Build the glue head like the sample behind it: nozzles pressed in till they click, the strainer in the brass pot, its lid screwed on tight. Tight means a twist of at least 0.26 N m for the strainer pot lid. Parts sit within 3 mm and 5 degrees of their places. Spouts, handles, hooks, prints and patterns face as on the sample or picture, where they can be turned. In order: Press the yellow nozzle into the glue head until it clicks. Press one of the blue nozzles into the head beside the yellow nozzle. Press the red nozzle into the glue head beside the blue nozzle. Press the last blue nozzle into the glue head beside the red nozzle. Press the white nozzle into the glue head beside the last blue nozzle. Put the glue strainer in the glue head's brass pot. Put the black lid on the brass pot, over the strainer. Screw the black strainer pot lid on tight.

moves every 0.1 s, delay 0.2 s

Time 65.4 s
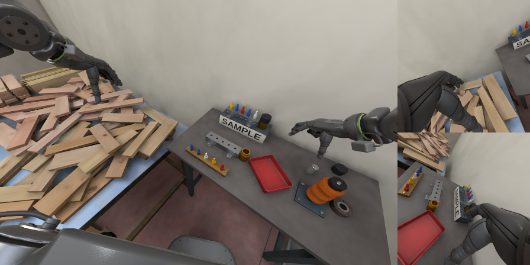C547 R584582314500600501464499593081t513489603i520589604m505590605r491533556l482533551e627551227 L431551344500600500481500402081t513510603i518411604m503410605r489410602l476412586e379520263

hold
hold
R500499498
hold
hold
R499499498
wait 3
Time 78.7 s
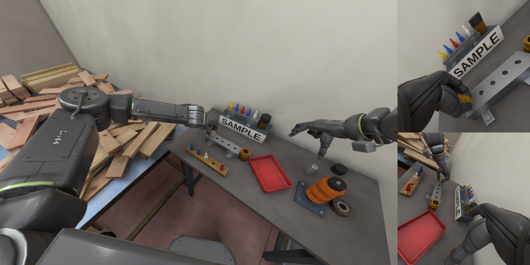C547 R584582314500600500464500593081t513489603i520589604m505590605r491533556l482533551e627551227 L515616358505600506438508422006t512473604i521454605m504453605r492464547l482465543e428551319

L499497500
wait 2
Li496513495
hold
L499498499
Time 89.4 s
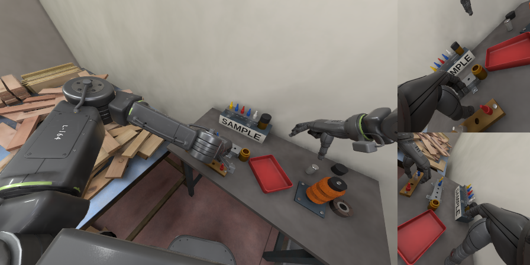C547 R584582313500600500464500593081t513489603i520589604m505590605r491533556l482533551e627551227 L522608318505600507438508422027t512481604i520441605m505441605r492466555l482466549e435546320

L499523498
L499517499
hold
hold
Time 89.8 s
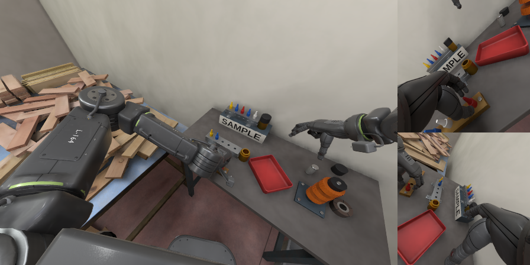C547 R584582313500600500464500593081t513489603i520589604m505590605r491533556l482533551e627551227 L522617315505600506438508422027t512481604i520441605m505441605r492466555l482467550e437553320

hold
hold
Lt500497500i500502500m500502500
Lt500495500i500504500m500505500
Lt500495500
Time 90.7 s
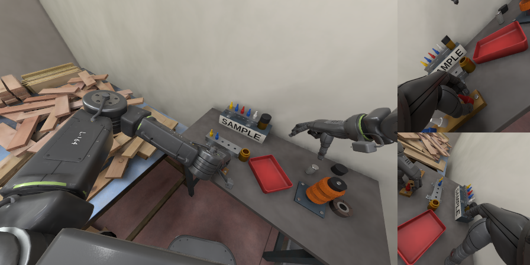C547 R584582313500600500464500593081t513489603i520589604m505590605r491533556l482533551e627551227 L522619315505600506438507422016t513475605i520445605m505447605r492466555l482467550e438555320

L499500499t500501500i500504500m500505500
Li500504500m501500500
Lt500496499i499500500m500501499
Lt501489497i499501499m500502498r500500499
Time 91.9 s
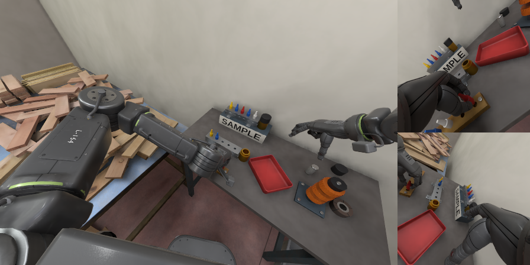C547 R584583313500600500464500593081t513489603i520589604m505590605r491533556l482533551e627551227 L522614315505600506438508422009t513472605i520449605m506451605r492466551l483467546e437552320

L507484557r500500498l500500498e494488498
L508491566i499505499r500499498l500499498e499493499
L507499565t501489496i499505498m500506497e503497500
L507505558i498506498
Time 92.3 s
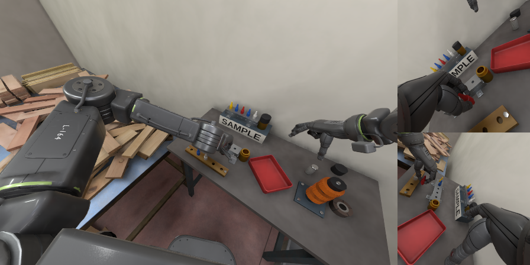C547 R584582313500600500464500593081t513489603i520589604m505590605r491533556l482533551e627551227 L525606328504600506438507422009t513471605i520449605m505451605r492467549l482467544e435545320

L504512540r500499499l500499499
L502515522
L500513508i499506498
Lt500490497i500505498m500505498r499499499
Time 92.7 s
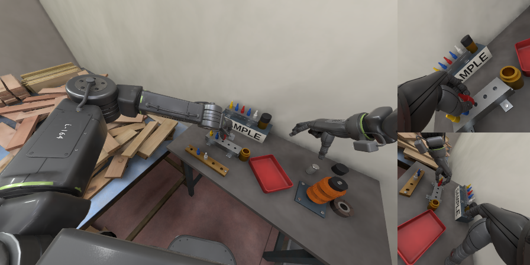C547 R584582313500600500464500593081t513489603i520589604m505590605r491533556l482533551e627551227 L527607346504600505438507422009t513472604i520449605m505451605r492465548l482466543e437545320

L498503499t500492498i500504499m500504499
hold
hold
hold
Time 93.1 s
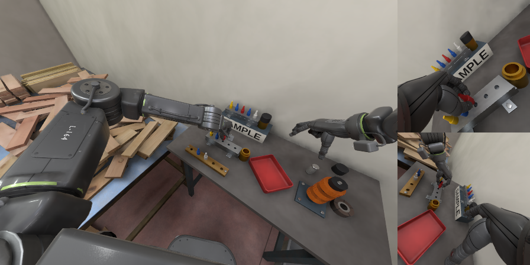C547 R584582313500600500464500593081t513489603i520589604m505590605r491533556l482533551e627551227 L527610347505600506438507422009t513472604i520449605m506451606r491464547l482465543e437547320

L499502499
L498505499
L498507499
L498507499
L499507499
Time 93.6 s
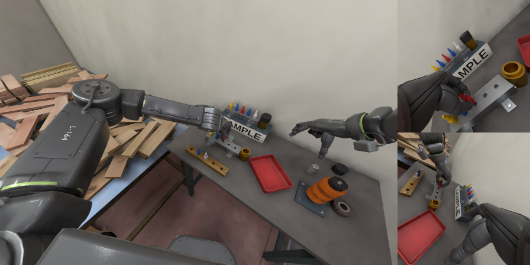C547 R584582313500600500464500593081t513489603i520589604m505590605r491533556l482533551e627551227 L527611347505600506438507422009t513472605i520449605m506451606r491464547l482465543e437548320

L499506499
L499505499
Lt500491497m499505497
Lt501489497i499505498m499506497
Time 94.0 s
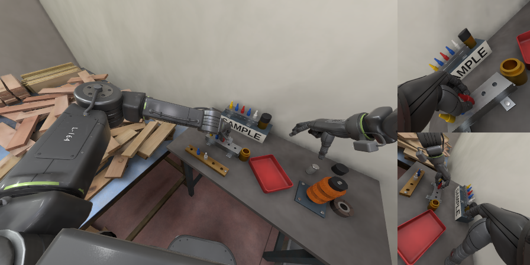C547 R584582313500600500464500593081t513489603i520589604m505590605r491533556l482533551e627551227 L527613347505600506438508422009t513472605i520449605m506451606r491464547l482465543e437549320

Lt501488496i499506498
hold
Li499505498
L499503499t502483494i498508497m500508497
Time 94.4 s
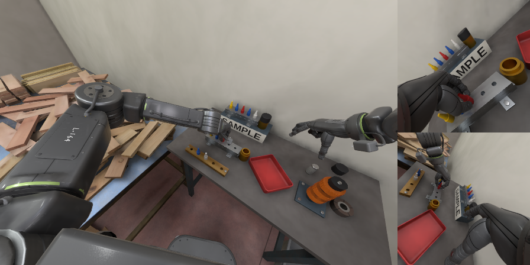C547 R584582313500600500464500593081t513489603i520589604m505590605r491533556l482533551e627551227 L527613347505600506438508422008t513471604i520450605m505451605r491464547l482465543e438550321

L499505499t502479492i498510496m500510495
L499508499
L499510499
L499512499
L499512499
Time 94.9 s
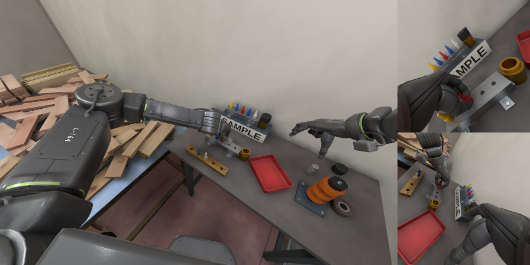C547 R584582314500600500464500593081t513489603i520589604m505590605r491533556l482533551e627551227 L527614348505600506438508422007t513471604i520450605m505451605r491464547l482465543e438550321

hold
L499507499
L499504499
L499498499
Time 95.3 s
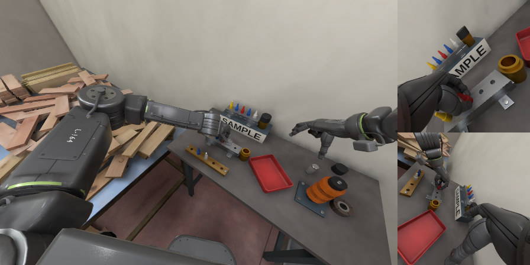C547 R584582314500600500464500593081t513489603i520589604m505590605r491533556l482533551e627551228 L527615348505600507438508422007t513471604i521450605m505451604r491464547l482465543e438551321

L499496499e500495500
L499496499e500496500
Le500497500
Lt502481493i498509497m499509496r500499500
Lt502479491i498510496m499510495
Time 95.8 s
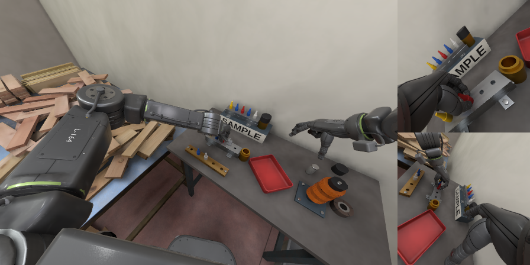C547 R584582313500600500464500593081t513489603i520589604m505590605r491533556l482533551e627551227 L527615347504600506438507422008t513471604i521450605m505451605r491464547l482465543e438551320

hold
Lt502484494i498508497m500507497
L499498500t501495498i499502499m500502499
L499499500t500501500i500499500m500499500
Lt500501500i500499500m500498500
L499498499t500501500i500498500m500498500
L499492499t500501500i500497500m500497500
L498483499t500505500i500494500m500494500r500501501l500500501
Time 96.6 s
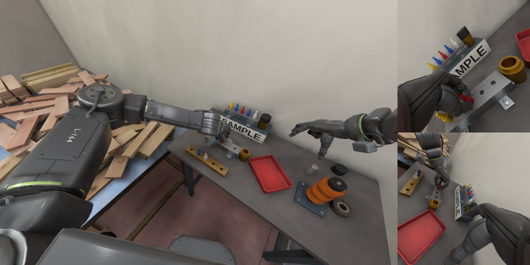C547 R584582313500600500464500593081t513489603i520589604m505590605r491533556l482533551e627551227 L527615347505600506438508422011t513473605i521449605m504450605r491464547l482465543e438551320

L494472497t500507500i500494500m501492500r500502503
L487466493r500502506l500501503e484478496
L471474484i499498500r500500504l501503504e471482493
L454488476t500501500r500500502l501502505e455489488
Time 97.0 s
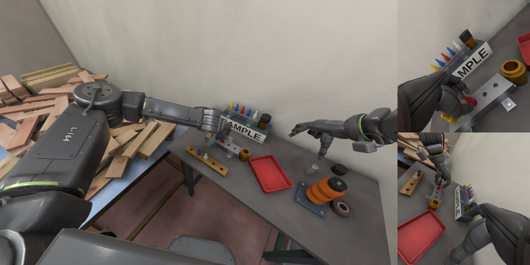C547 R584582313500600500464500593081t513489603i520589604m505590605r491533556l482533551e627551227 L527611347505600506438508422021t513477605i521443605m504444605r491465548l482465543e437548320

L441499470r500500502e445498483
L438506468e440503478
L447514472l500500501e450509479
L461522479r500500502l500500501e465514484
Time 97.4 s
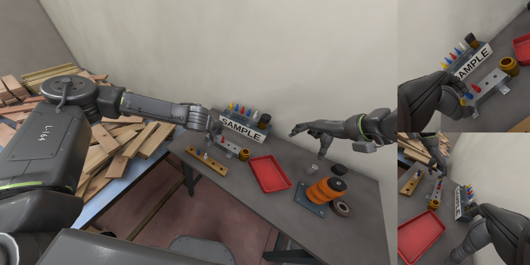C547 R584583313500600500464500593081t513489603i520589604m505590605r491533556l482533551e627551227 L514605341505600507438508422027t512481605i520442605m505441605r491465553l482468548e423544317

L477528487e480518491
Re500498501 L489529493e493517498
L495527497r500501501e500516501
L498522498e503511502
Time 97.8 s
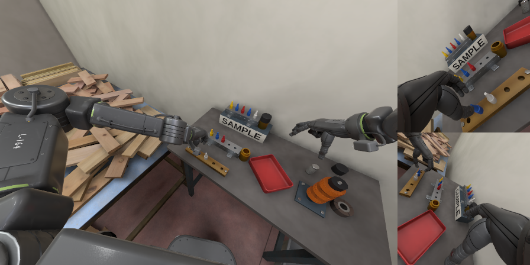C547 R584582314500600500464500593081t513489603i520589604m505590605r491533556l482533551e627551227 L500610334505600506438508422027t512481605i520442605m505441605r491466555l482468549e410547312

L499515499e501509501
Le501504501
hold
hold
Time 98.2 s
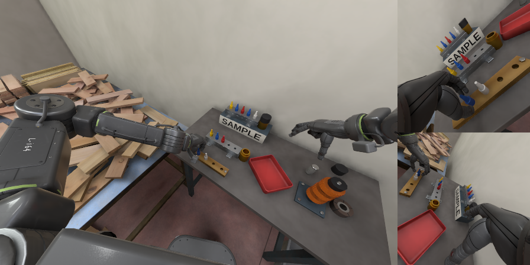C547 R584582313500600500464500593081t513489603i520589604m505590605r491533556l482533551e627551227 L499618333505600506438508422027t512481605i520442605m505441605r491466556l482468550e410552312

hold
Lt500497500i500501500m500502500
Lt500494500i500504500m500505500
hold
Lt500495500i500504500m500505500
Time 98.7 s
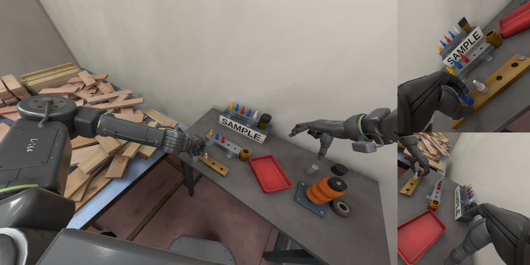C547 R584582313500600500464500593081t513489603i520589604m505590605r491533556l482533551e627551227 L499619333505600506438508422025t512479605i520442605m505442605r491467556l482468550e410553312

Lt500495500i500504500m500505500
Lt500495500i500504500m500505500
Lt500495500i500504500m500505500
Lt500500499i500504500m500503500
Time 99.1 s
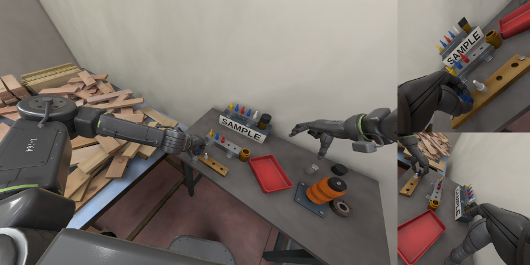C547 R584582313500600500464500593081t513489603i520589604m505590605r491533556l482533551e627551227 L499619333505600506438508422013t513473605i520447605m505448605r491467556l482468550e410553312

Lt500495498i500500499m500501499
Lt501490497i499502499m500503498r500499498l500499499
Lt501485496i499503499m500504498r500500497l501500498
Lt501487496i499505499m500505498
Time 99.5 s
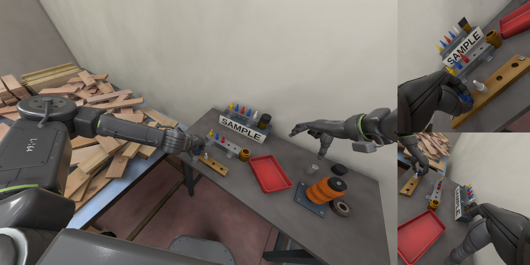C547 R584582313500600500464500593081t513489603i520589604m505590605r491533556l482533551e627551227 L499619334505600506438508422011t512473604i520449605m505450605r491467556l482468550e410553312

L499498499t501489496i499506498m500506497r500500498l501499498
L500494499r500500498l501500498
L500488499r500500498
L499479499m499505498r500500498l500500498
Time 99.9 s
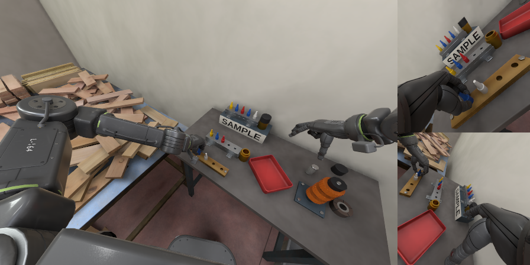C547 R584582313500600500464500593081t513489603i520589604m505590605r491533556l482533551e627551227 L499619333505600506438507422009t513471604i520448605m506450605r492466553l483467547e410553312

L501471500
L512467503r500500498l500500498
L527470507
L543479511r500499498l500499499e540485518
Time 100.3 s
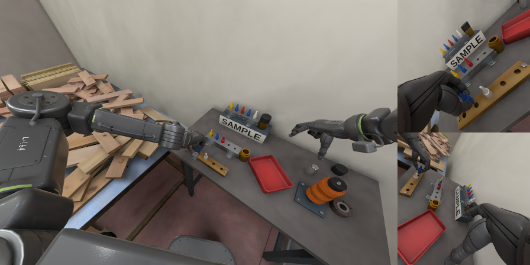C547 R584582313500600500464500593081t513489603i520589604m505590605r491533556l482533551e627551227 L499612334505600506438508422009t513471604i520448605m505450605r492466551l482467545e409549311

L554488514e553491521
L559494515e559496520
L560497515e559499516
L554503513t501489497r500499499l500499499
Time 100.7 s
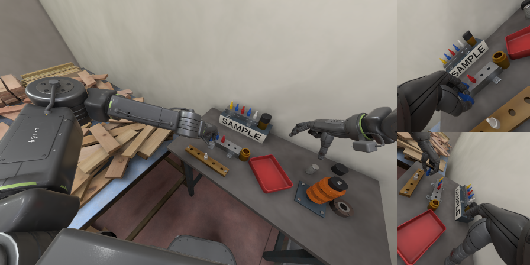C547 R584582313500600500464500593081t513489603i520589604m505590605r491533556l482533551e627551227 L513605337504600506438507422009t513471604i520448605m505450605r492466549l482466544e421544316

L546509511
L530513507
L514515503
L504512500
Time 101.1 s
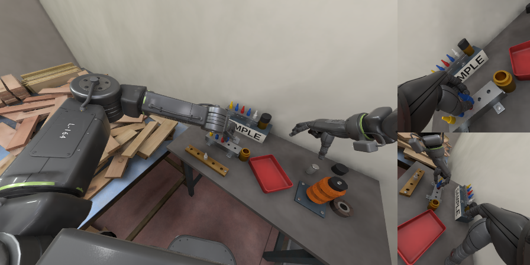C547 R584582313500600500464500593081t513489603i520589604m505590605r491533556l482533551e627551227 L531606342504600505438507422009t513471604i520448605m505450605r492465548l482465543e439544320

hold
L499502499
hold
hold
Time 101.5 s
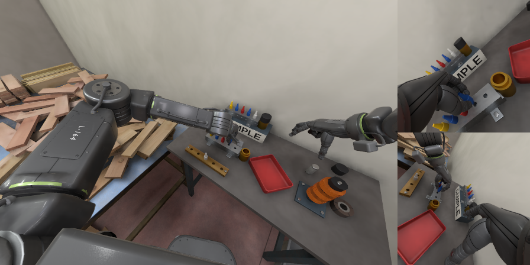C547 R584582313500600500464500593081t513489603i520589604m505590605r491533556l482533551e627551227 L534610342504600506438507422009t513471604i520448605m505450605r492465548l482465543e443548321

L498502499
L497505499
L497507499
L498507499
L499507499
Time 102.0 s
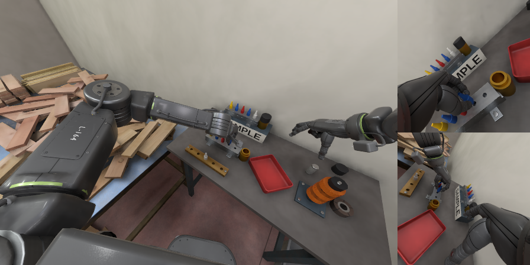C547 R584582313500600500464500593081t513489603i520589604m505590605r491533556l482533551e627551227 L533611342504600506438507422009t513471604i520448605m505450605r492465548l482465543e443548321

L499506499
L499505499
hold
hold
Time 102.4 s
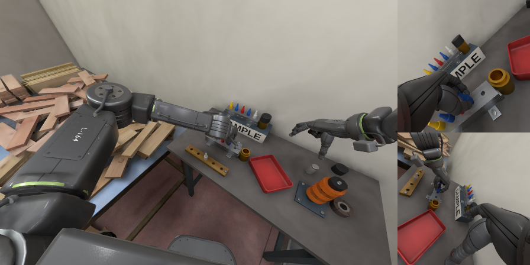C547 R584582313500600500464500593081t513489603i520589604m505590605r491533556l482533551e627551227 L533613342505600506438508422009t513471604i520448605m505450605r492465548l482465543e443550321

hold
L499505500t501483494i499509497m500507497r500499499
L499508499t501480491i499511496m500509496
L498511499t502479491
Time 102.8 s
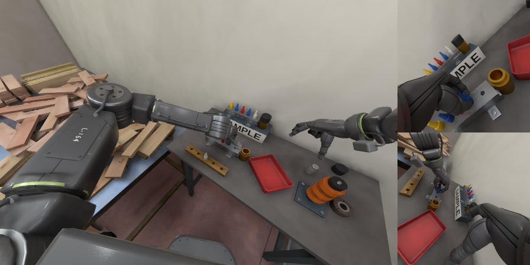C547 R584582314500600500464500593081t513489603i520589604m505590605r491533556l482533551e627551227 L533613342505600506438508422008t513471604i520448605m505450605r492465548l482465543e443550321

L498512499i498511496
L498512500t502481492
L499512500
Lt503480492i498509497m500510496
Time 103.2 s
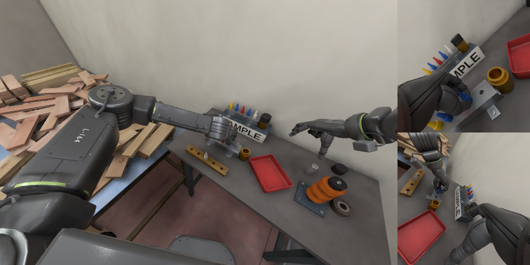C547 R584582314500600500464500593081t513489603i520589604m505590605r491533556l482533551e627551228 L533615343505600507438508422007t512469604i521449605m505450605r492464547l482465543e443551322

L499507500
L499501500e501497501
L499497499e501495500
L499496499e501495500
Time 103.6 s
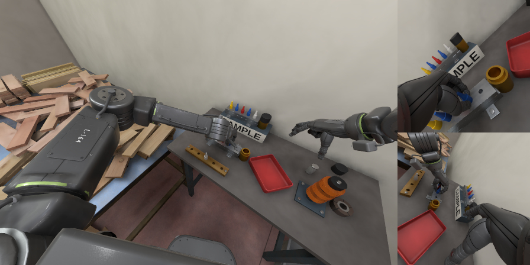C547 R584582314500600500464500593081t513489603i520589604m505590605r491533556l482533551e627551228 L533616343505600506438508422007t512469604i521449605m505450605r492464547l482465543e444552322

Le501498500
L499497499
hold
hold
hold
